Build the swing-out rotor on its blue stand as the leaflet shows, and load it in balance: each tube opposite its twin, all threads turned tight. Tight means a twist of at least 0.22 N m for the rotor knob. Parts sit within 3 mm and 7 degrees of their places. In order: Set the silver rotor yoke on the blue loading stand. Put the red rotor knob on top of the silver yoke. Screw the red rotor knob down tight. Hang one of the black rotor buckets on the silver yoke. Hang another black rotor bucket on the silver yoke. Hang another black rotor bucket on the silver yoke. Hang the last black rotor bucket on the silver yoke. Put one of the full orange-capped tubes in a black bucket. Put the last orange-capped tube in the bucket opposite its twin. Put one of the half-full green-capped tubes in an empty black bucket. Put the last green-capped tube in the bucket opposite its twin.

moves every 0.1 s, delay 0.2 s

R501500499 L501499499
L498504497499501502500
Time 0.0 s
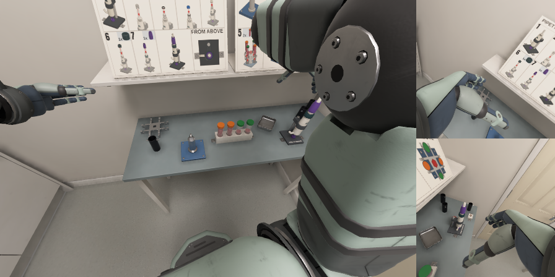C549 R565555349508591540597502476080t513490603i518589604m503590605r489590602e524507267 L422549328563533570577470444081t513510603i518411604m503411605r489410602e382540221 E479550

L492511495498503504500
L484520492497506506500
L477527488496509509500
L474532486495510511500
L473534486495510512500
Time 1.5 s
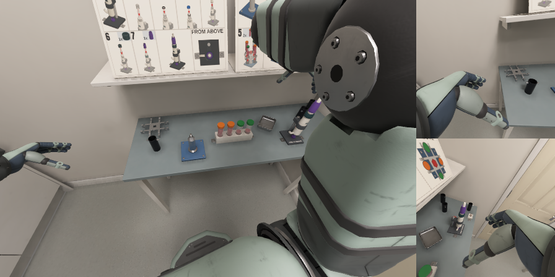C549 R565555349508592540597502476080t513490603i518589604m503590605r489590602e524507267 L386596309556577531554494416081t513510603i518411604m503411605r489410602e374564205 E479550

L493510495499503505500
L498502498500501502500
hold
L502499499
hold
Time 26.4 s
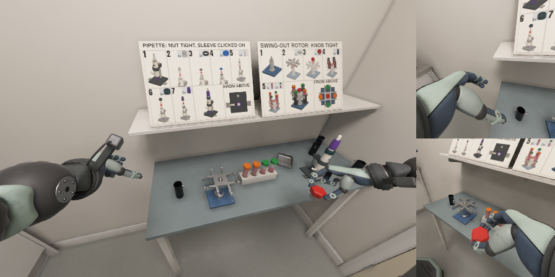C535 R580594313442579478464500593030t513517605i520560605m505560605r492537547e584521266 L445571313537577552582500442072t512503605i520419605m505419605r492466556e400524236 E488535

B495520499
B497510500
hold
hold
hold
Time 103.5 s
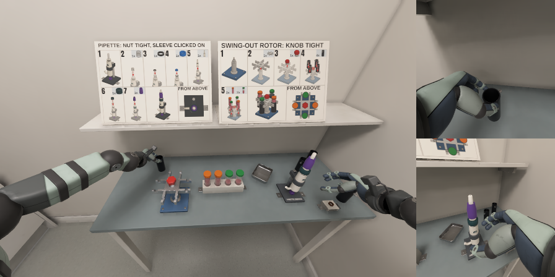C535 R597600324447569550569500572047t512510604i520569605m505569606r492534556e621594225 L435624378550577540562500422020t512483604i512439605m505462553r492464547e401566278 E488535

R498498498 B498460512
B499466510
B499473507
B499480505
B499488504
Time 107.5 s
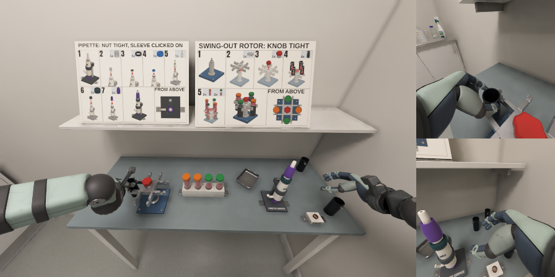C535 R597600324447569550569500572047t512510604i520569605m505569606r492534556e618594224 L418622340521575563595500469020t512483604i512439605m505462553r492464547e394551267 E488535

L500507498e504500504
L499506499
hold
L500503499
Lt501489498i502514497
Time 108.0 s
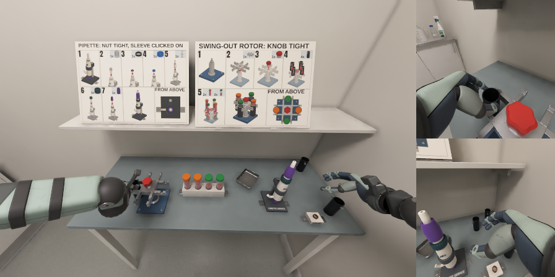C535 R597600324447569550569500572047t512510604i520569605m505569606r492534556e618594224 L420624340520575563595500469020t512482604i512438605m505462553r492464547e398549270 E488535

hold
hold
hold
L500499498
L500500498
hold
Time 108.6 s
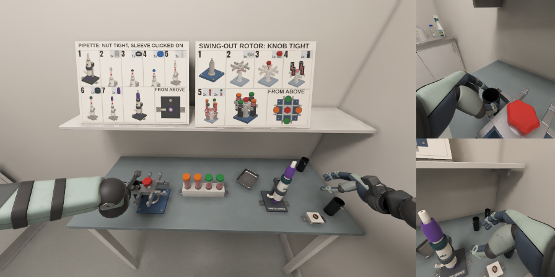C535 R597600324447569550569500572047t512510604i520569605m505569606r492534556e618594224 L420626340520575563595500469019t512482604i512438605m505462553r492464547e398550270 E488535

L500500499
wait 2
Rt500499500i500501500m500499500
Rt500495501i498506501m500490496
Rt500488501i496513501m499475483
Rt500484500i495514500m500471468
Rt501486498i495513498m501480465
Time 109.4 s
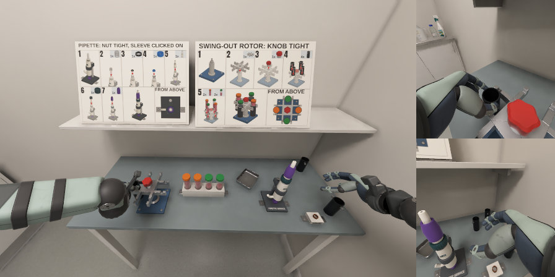C535 R597600324447569550569500572047t512509604i520570605m505568605r492534556e618594224 L420626339520575563595500469019t512482604i512438605m505462553r492464547e398550270 E488535

Rm501492476
Rt500496499
Rm500500496
hold
hold
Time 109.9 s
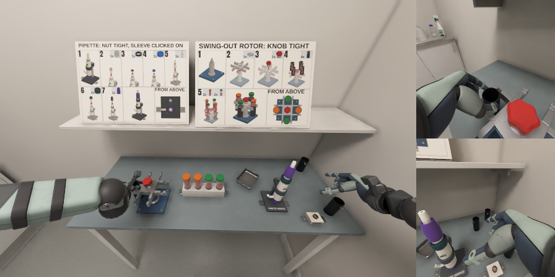C535 R597600324447569550569500572058t513491604i513587605m505537565r492534556e618594224 L420626339520575563595500469019t512482604i512438605m505462553r492464547e398550270 E488535

R505503508500504500500t500507501i499496501 L500500499t501494499i501507499
R510507517500508500500t500511501i499493501 Lt499500500i500501500
R514511525500512500500t500511501i500491501 L499497499t500501500i500499500
R516514531500516500500t500510500i500492499 L498491498500501500500
R517515533501517500500t500505500 L494485494500505500500t500501500i500499500
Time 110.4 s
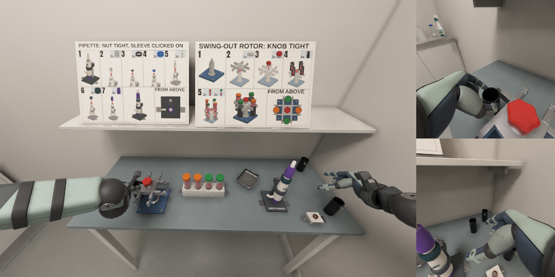C535 R599602328450569553573500568051t513496604i512582606m505537563r492534556e619593227 L420626340521575563595500469020t512482604i513437605m505462553r492464547e398550271 E488535

R517515532501517499500t500505500i500498498 L490482488500509500500t500501500
R517514532500517499500t500504500i500501499 L485479483500512500500t500504500i500498500m500501503r500501503
R517515533500517499500i500498500 L482477481500513500500m500501506r500502505
R517515532501517499500t500503500i500495500m500500499 L485481484500511500500m500501507r500502505
R518516532501517500500t500513499i501484499m500500497r500500498 L489487488500509500500i500499500m500500505r500501505
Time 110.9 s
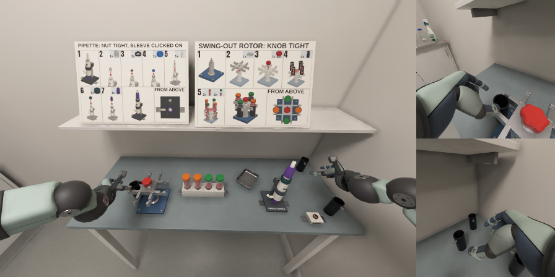C535 R611611349471569567592500540035t513507605i513573605m505537563r492534556e622587243 L415617334529576559590500455024t512486604i512435605m505463554r492465549e387549256 E488535

R520516533500517500500t500501500i500498500m500499500r500499500 L494493493m500500504
R520516533500517500500t500497500i500504500m500500501
R520515532500517499500r500500501 Lr500500501
R519513529500516499500
R515510522501513500500
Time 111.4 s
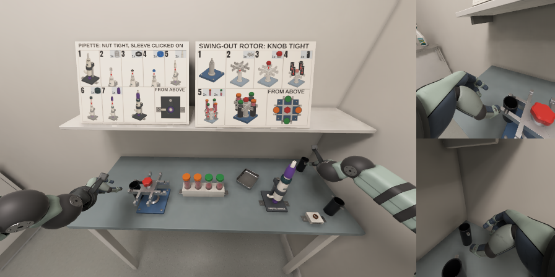C535 R622620368494568573600500508030t513510605i513569605m505536562r492533555e619582266 L411612330535576555584500446026t512487604i512434605m505464562r492467555e378554240 E488535

R509506513501508500500
R505503506500505499500
R503502503
R501500502500501500500
hold
